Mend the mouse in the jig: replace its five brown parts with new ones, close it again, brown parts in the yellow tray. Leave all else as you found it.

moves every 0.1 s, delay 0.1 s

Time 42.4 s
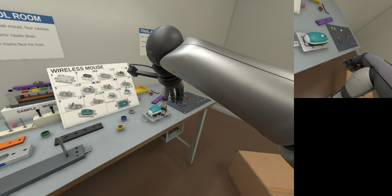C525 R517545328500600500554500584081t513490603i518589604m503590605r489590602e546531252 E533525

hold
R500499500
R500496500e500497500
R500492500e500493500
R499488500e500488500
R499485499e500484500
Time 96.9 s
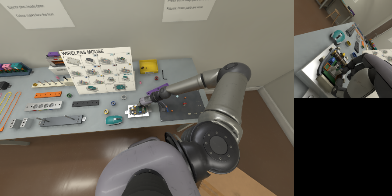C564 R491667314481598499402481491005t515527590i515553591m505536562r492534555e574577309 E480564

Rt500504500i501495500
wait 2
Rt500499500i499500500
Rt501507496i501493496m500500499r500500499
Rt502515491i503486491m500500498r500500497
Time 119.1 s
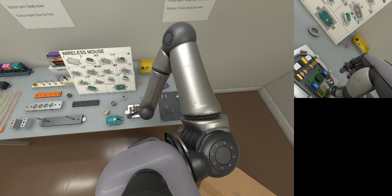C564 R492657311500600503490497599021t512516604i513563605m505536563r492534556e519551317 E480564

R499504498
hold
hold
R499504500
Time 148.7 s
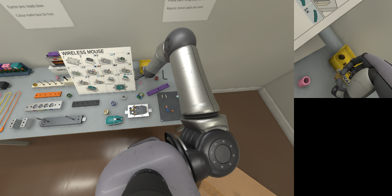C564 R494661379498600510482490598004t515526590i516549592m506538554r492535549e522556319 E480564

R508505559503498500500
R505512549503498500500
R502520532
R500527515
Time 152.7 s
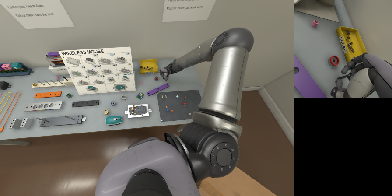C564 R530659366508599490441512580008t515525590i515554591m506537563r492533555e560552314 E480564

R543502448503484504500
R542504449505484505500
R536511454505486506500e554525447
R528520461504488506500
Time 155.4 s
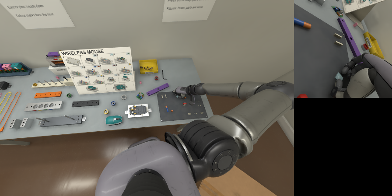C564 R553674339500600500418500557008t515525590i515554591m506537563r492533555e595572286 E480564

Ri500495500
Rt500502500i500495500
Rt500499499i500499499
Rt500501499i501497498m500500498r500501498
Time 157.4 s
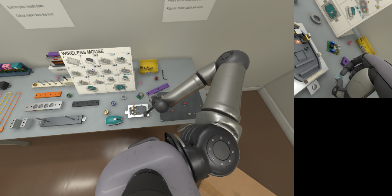C564 R502661317500600499470501596004t514526590i515549592m506538554r492535548e567569313 E480564

R454504479500517500500
R468507485500512500500
R482508492
R492505496500503500500
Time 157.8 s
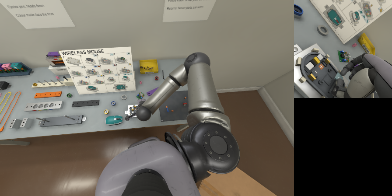C564 R488663310500600500489500599004t514526590i515549592m506538554r492535548e544577321 E480564

hold
hold
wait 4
R501500500e504503499
hold
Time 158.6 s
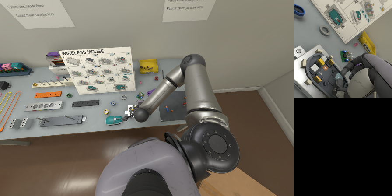C564 R486664309500600500491500600004t514526590i515549592m506538554r492535548e541579321 E480564

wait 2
R499499499
hold
R499501499501501500500
R499504499503502501500
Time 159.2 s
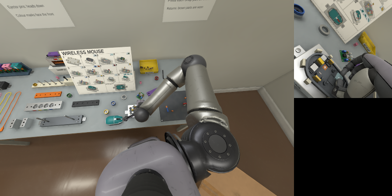C564 R487664309500600499491501600004t514526590i515549592m506538554r492535548e542580321 E480564

R499508499504503501500
R499512499
R499512499502502500500
R499510499
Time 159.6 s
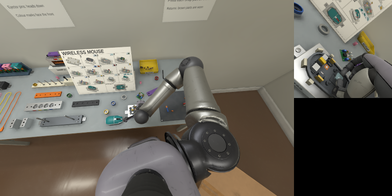C564 R486666309499600503493497600004t514526590i515549592m506538554r492535548e540583321 E480564

R499506499
hold
hold
hold
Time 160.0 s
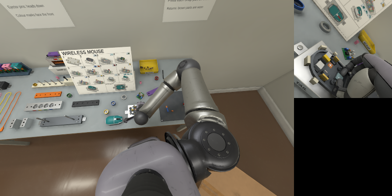C564 R486669309499600504495496600004t514526590i515549592m506538554r492535548e539585321 E480564

Rt501504499i501495497r500501500
hold
hold
R499500499
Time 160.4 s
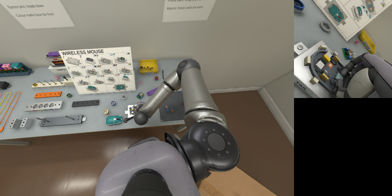C564 R486669309499600504494496600004t514526590i515549592m506538554r492535548e539585321 E480564

hold
hold
Rt500502500i500498499
Rt499500500i500499500
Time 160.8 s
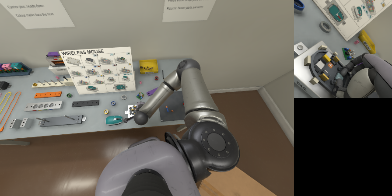C564 R486669309499600504494496600004t515526590i515549592m506538554r492536548e539585321 E480564

Rt500498500i500502500
Rt500497500i500503500
Rt500495500i500505500
Rt500495500
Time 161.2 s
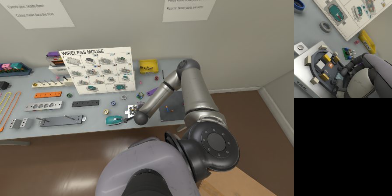C564 R486669309499600504494496600006t514525590i515550592m506538554r492536548e539585321 E480564

Rt500495500i499503500
hold
R499496499t500497501
R499490499
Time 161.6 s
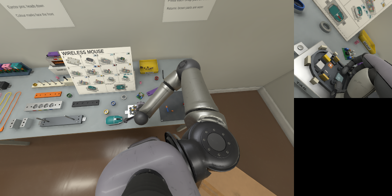C564 R486669309499600504494496600012t514521590i515554592m506538554r492536548e539585321 E480564

R503483500t500499501i500501500m500500501r500500501
R508478500500499500500t500503500m500499504r500499504
R521481501500497499500m500500505
R538488502499496499500i500501500m500500505r500499504e544482493
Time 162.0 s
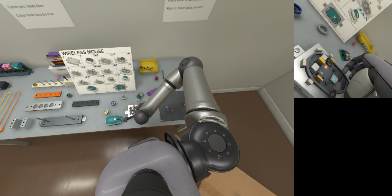C564 R487665309499600504494496600014t514520591i514555592m506537555r492535549e541581321 E480564

R552495503499495500500m499500504r500499504e560482486
R560500504499494500500m499499503e569481478
R563503504499494500500
R563504503498494499500
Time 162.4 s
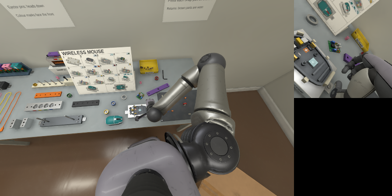C564 R503662311499600503488497599011t514523590i514556592m505537561r492534555e559575317 E480564

R560506502498494499500m500500501e571486448
R556508502499494499500
R544511501499495500500
R529513500
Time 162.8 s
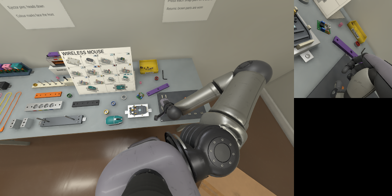C564 R525664313500600501481499598011t514523590i514556592m505536562r492534555e583570301 E480564

R515511499
R506507500500499499500
hold
hold
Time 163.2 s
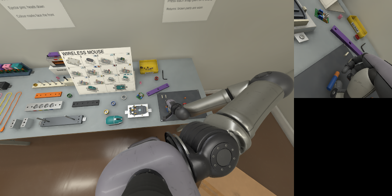C564 R532668313499600500478500598011t514523590i514556592m505536562r492534555e590570293 E480564

hold
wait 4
R499500501
hold
hold
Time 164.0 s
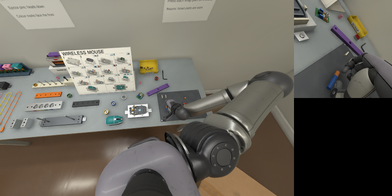C564 R533668313500600500477500597011t514523590i514556592m505536562r492534555e590570294 E480564

hold
hold
R499500499t500491501i499508500
R499501499t498488501i498512500
R499503499t499489500
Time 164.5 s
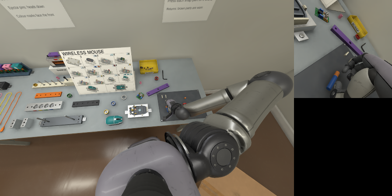C564 R532669313500600500477500597016t514519591i514560592m505536562r492534555e590570294 E480564

R499504500i499506499e502503499
R499504500
R499503499
R499503499
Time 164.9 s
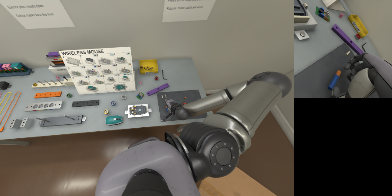C564 R532669313500600500477500597029t513511591i513568591m505536562r492534555e590571294 E480564

R499503500
R499504500
R499504500
R499504500
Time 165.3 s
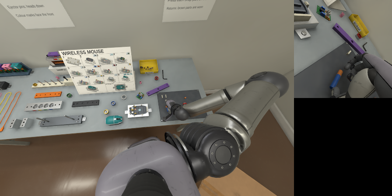C564 R532671313500600500477500597029t513511591i513568591m505536562r492534555e589572294 E480564

R499504500
R499503500
R499502500
R499501499499500500500
